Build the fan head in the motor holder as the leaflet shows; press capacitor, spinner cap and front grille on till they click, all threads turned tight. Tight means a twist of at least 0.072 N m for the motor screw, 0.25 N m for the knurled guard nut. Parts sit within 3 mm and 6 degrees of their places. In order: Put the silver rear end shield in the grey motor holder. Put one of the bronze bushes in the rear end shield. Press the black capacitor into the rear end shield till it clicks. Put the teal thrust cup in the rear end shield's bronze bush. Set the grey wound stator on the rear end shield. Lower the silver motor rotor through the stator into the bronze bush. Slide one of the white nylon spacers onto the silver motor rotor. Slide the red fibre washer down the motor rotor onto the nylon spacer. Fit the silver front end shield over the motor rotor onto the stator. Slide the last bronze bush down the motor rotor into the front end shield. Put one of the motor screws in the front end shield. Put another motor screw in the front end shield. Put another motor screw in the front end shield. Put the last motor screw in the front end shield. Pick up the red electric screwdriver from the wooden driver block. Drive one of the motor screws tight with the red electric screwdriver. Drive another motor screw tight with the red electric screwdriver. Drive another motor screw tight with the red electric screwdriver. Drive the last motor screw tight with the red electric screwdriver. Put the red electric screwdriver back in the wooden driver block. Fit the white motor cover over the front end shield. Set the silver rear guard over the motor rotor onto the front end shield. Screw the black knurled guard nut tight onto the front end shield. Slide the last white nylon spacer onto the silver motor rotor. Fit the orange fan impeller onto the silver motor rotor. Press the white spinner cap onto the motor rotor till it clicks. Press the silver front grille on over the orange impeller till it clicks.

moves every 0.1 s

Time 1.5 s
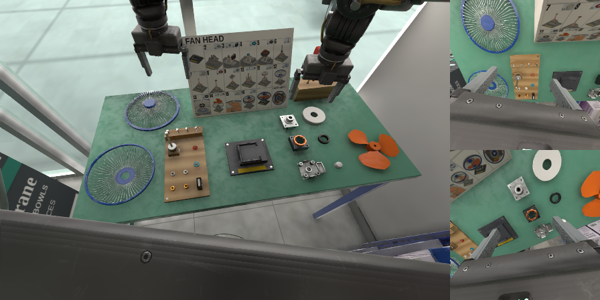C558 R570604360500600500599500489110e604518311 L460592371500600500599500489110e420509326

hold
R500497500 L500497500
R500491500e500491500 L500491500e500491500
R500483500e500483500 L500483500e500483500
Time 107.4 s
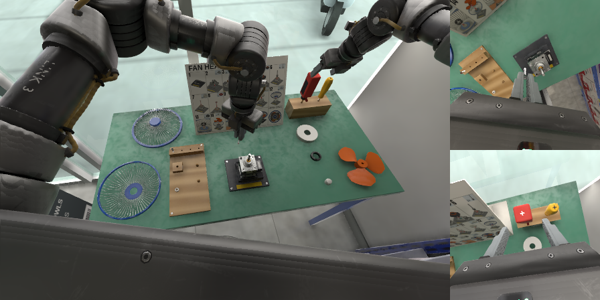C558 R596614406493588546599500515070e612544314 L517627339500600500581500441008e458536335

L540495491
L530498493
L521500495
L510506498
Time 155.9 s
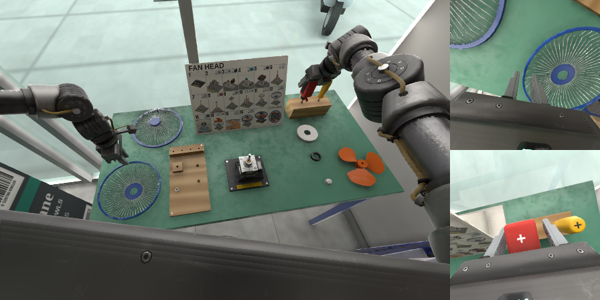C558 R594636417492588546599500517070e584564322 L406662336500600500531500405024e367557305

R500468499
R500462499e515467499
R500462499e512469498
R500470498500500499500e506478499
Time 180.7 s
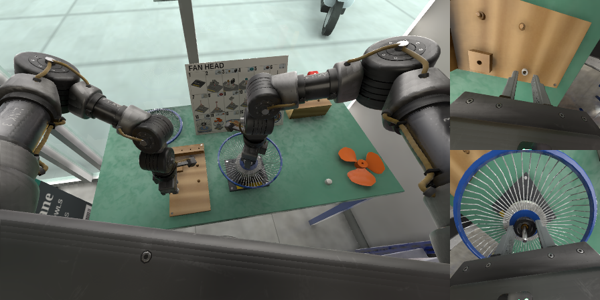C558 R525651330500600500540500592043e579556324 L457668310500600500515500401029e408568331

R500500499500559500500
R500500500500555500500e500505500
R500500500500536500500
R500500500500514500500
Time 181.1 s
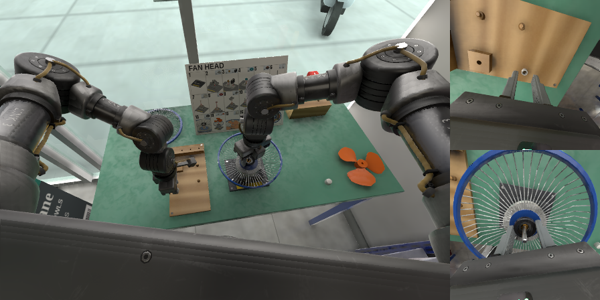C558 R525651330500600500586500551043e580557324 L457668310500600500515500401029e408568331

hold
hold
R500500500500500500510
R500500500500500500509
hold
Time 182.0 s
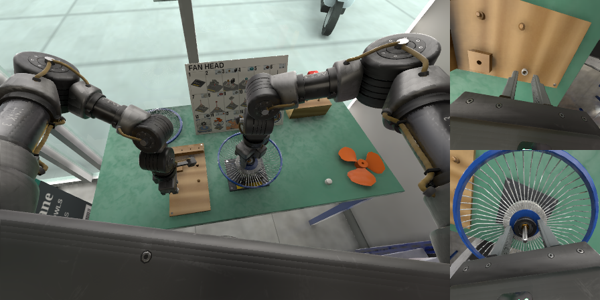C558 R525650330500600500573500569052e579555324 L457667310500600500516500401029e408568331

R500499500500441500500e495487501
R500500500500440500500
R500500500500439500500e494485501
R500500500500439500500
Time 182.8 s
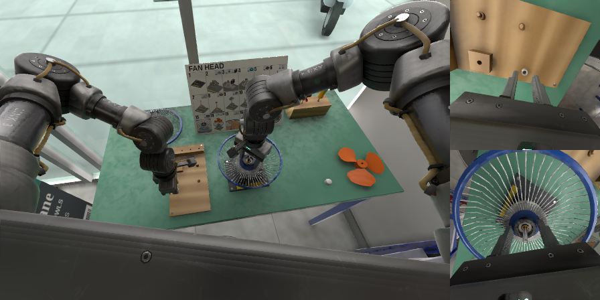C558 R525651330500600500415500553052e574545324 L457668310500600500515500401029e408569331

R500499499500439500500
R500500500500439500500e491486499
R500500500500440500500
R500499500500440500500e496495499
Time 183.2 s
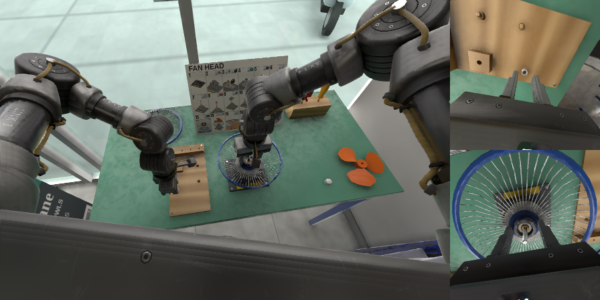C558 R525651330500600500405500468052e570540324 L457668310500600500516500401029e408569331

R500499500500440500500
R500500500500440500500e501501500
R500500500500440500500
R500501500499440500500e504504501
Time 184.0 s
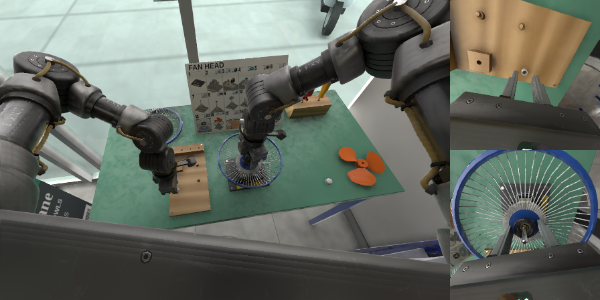C558 R525650330500600500546500411052e570539324 L457667310500600500516500401029e408568331

R500499500500476500460
R500500500500493500460
R500500500500500500460
R501500500500501500490
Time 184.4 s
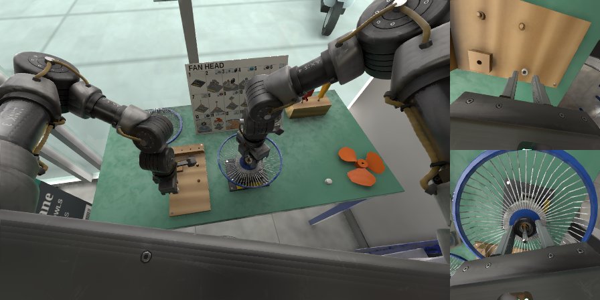C558 R525650330500600500556500417043e570539324 L457667310500600500516500401029e408568331

R501500500500500500490
R500500500500513500490
R500500500500537500500
R500500500500554500500
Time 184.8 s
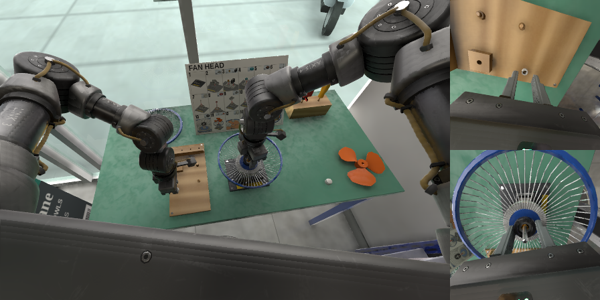C558 R525650330500600500526500403043e571541324 L457667310500600500516500401029e408568331

R501500500500561500500
R501500499500562500500
R500500499500561500500
R500500499500561500500
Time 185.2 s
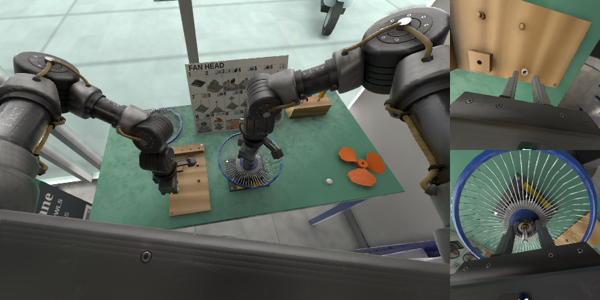C558 R525651330500600500442500419043e575547324 L457667310500600500515500401029e408568331

R500500499500561500500e506512500
R500500499500562500500
R500500499500561500500
R500500499500561500500
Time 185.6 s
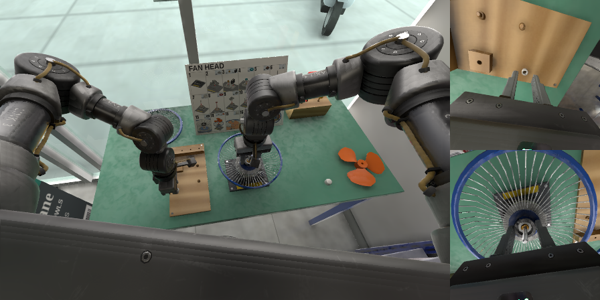C558 R525651330500600500400500493043e578553324 L457668310500600500516500401029e408569331

R500500499500561500500e502511500
R500500499500561500500
R500500499500561500500e500502500
R500500499500561500500e500501500
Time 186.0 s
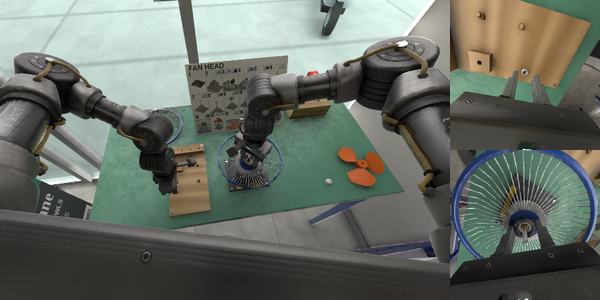C558 R525651330500600500431500572043e579557324 L457668310500600500515500401029e408569331

R500500499500562500500e500501500
R500500499499561500500e500499500
R500500499499561500500
R500500499500561500500e500499500
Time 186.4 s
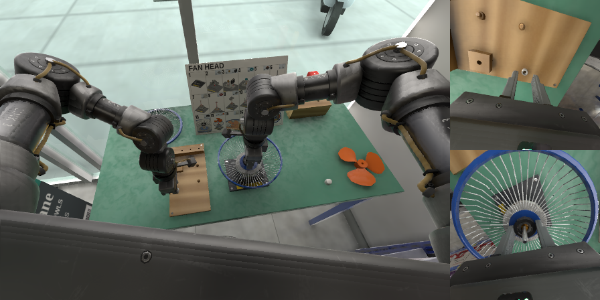C558 R525651330500600500512500599043e580557324 L457668310500600500516500401029e408569331

R500500499500562500500e500499500
R500500499500561500500e500501500
R500500500500561500500e500501500
R500500500499548500500
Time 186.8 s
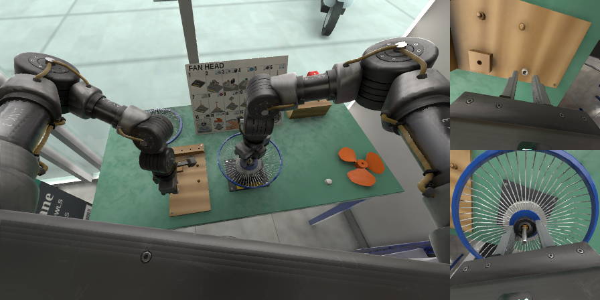C558 R525651330500600500583500556043e579557324 L457667310500600500516500401029e408568331

R500500500500525500500e500500500
R500500500500507500500
hold
hold
R500500500500500500510
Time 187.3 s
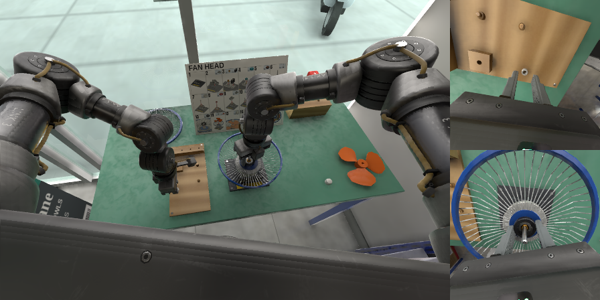C558 R525651330500600500589500545043e579557324 L457667310500600500516500401029e408568331

hold
hold
hold
R500500500500487500500
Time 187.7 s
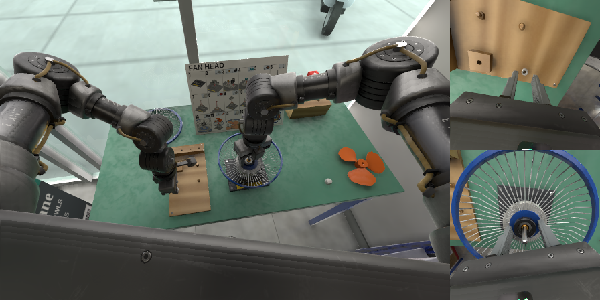C558 R525651330500600500590500545053e579557324 L457667310500600500516500401029e408568331

R500500499500463500500
R500500499500446500500e496487501 Le500499500
R500499500500440500500
R500499500500439500500
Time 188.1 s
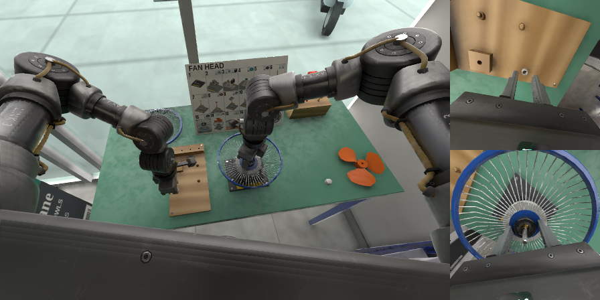C558 R525651330500600500553500585053e578553324 L457668310500600500516500401029e408568331

R500500500500439500500e495486501
R500500500500439500500
R500499500500439500500
R500500499499439500500e493485500
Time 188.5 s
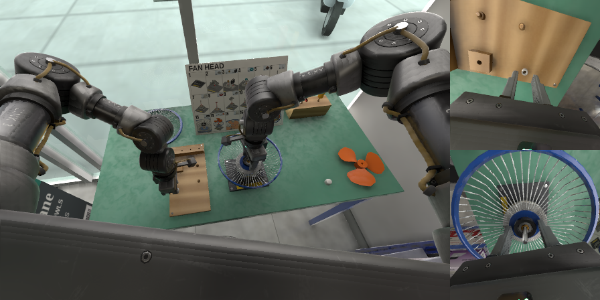C558 R525652330500600500458500591053e575548324 L457668310500600500516500401029e408569331

R500500500500438500500
R500500500500439500500
R500499500500439500500e491486499
R500500500500439500500
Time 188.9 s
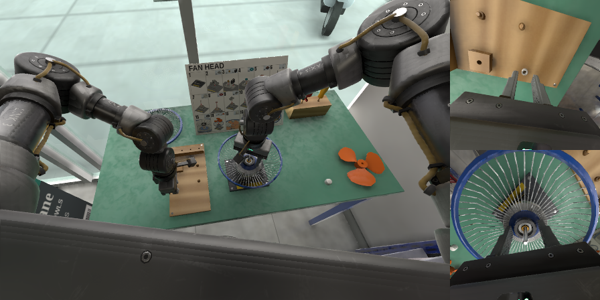C558 R525652330500600500403500525053e571542324 L457668310500600500515500401029e408568331

R500499500500439500500e496493499
R500500500500439500500
R500500500500439501500e501500500
R500499500500439500500e500500500
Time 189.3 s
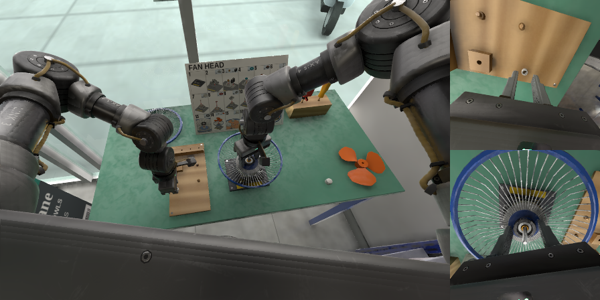C558 R525651330500600500419500441053e570539324 L457667310500600500516500401029e408568331

R501500500500440500500e504504501
R500500500500439500500
R500500500500439500500e500501500 L500500500
R500500499500438500500
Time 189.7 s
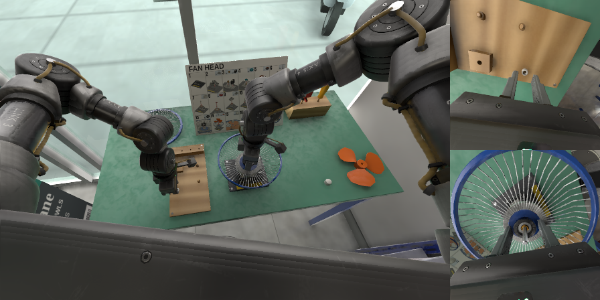C558 R525652330500600500493500400053e570540324 L457668310500600500516500401029e408569331

R500499500500439500500e503502500
R500499500500453500460
R501501499499475500460
R501500500500493500460
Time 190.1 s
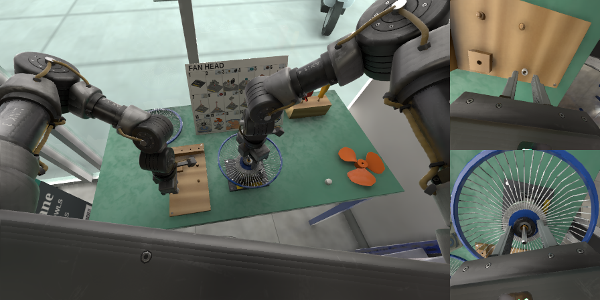C558 R525651330500600500555500417043e570540324 L457668310500600500516500401029e408568331

R500500500500500500460
R500500500500501500490
R500500500500500500490
R500500500500513500490
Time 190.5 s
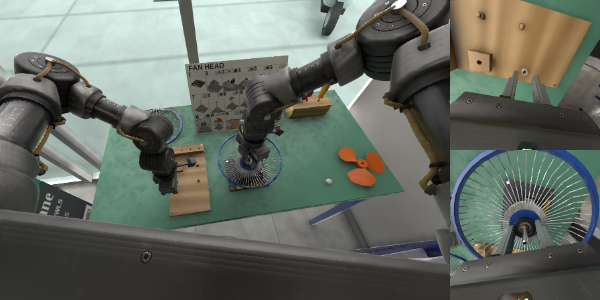C558 R525651330500600500556500417042e570540324 L457668310500600500516500401029e408568331

R500500500500537500500
R500500500500555500500
R500500499500561500500
R500500499500561500500
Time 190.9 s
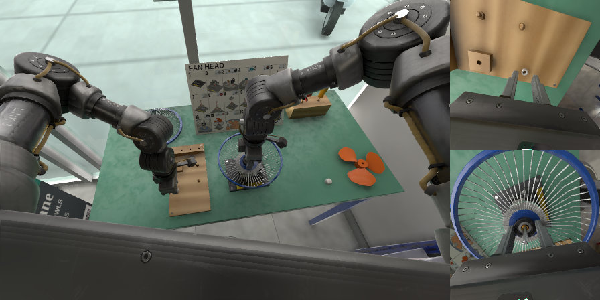C558 R525651330500600500492500400042e573545324 L457668310500600500515500401029e408568331

R500500499500561500500
R500500499500561500500
R500500499500561500500e506512500 Le499500500
R500500499500561500500
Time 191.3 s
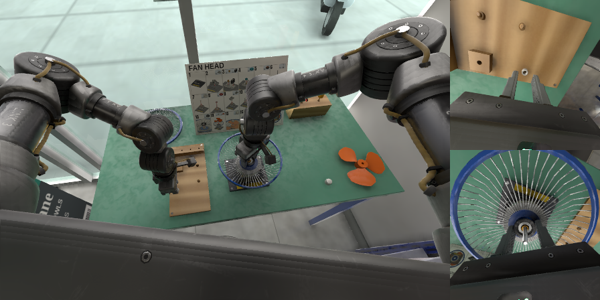C558 R525651330500600500419500441042e577551324 L457668310500600500515500401029e408568331

R500500499500562500500
R500500499500561500500
R500500499500561500500
R500500499499561500500e504510499
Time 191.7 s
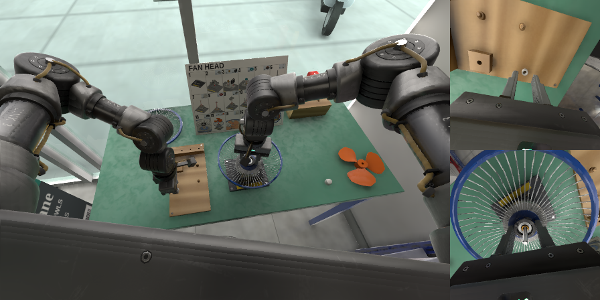C558 R525652330500600500403500525042e579557324 L457668310500600500516500401029e408569331

R500500499499561500500e500501500
R500500499500561500500e500499500
R500500499500561499500e499500500
R500500499499562500500e497499501
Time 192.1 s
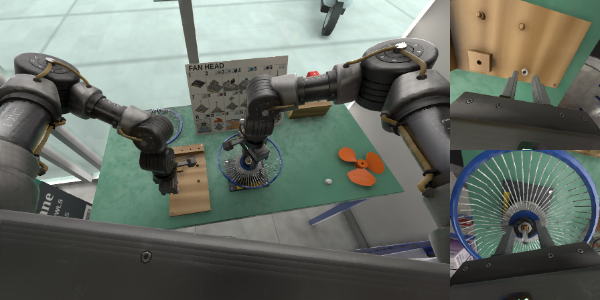C558 R525652330500600500458500591042e580557324 L457668310500600500515500401029e408568331

R500500499500562500500
R500500499500561500500e499499500
R500500499499561500500e500501500
R500500499499561500500e500499500
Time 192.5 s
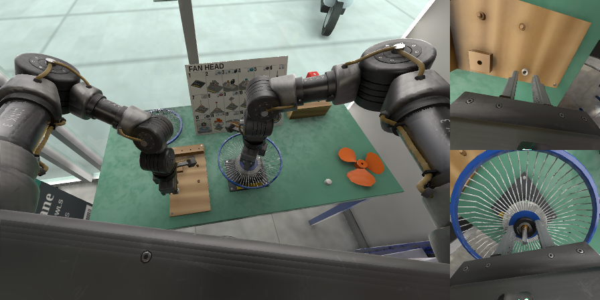C558 R525652330500600500543500590042e579558324 L457668310500600500516500401029e408569331

R500500499500561500500e500499500
R500500500500548500500
R500500500500525500500
hold
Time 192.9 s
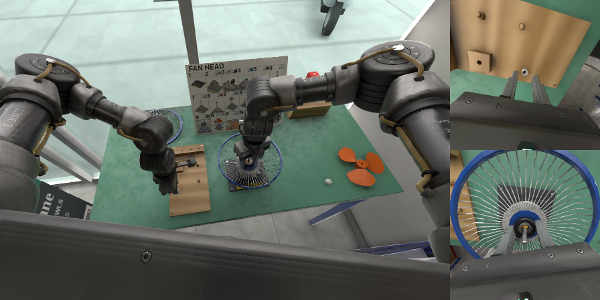C558 R525652330500600500589500547042e579558324 L457668310500600500516500401029e408569331

hold
R500500500500500500510 L500503500
R500500500500496500500 L500507500e500504500
R500500500500476500500 L500511500e501507499
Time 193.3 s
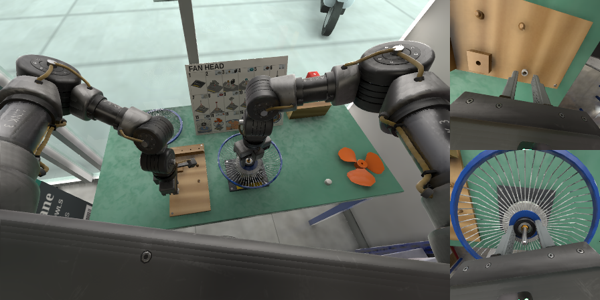C558 R525652330500600500589500546043e579558324 L457669310500600500516500401029e408570331

R500500500500453500500 L500514500e502508499
R500499500500441500500e495485501 L500512500e500509498
R500500499500440500500 L500507500500500500494e499507498
R500499499500439500500 Le499501500
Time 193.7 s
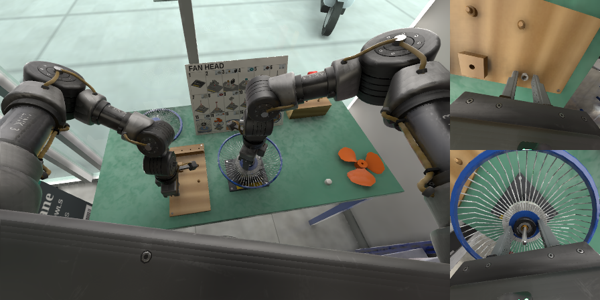C558 R525652330500600500534500594052e577553324 L457674310500600499515499401029e408573330

R500500500500438500500
R500500500500439500500 L501500500501500500494
R500500500500440500500e491485500
R500499500500440500500 L500500500500500500494
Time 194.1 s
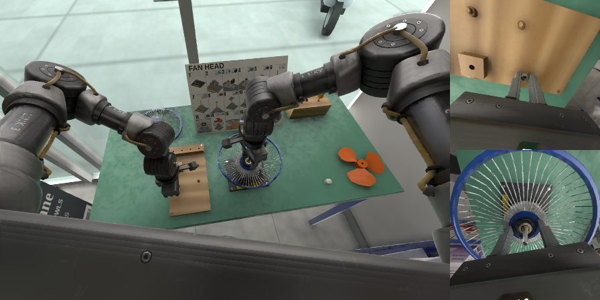C558 R525652330500600500449500586052e575548324 L457674310500600500516500401017e409573331

R500499500500439500500
R500500499499439500500 L499500500500500500495
R500500500500439500500e490485499
R500500500500439500500e491488499 L500500500500500500495
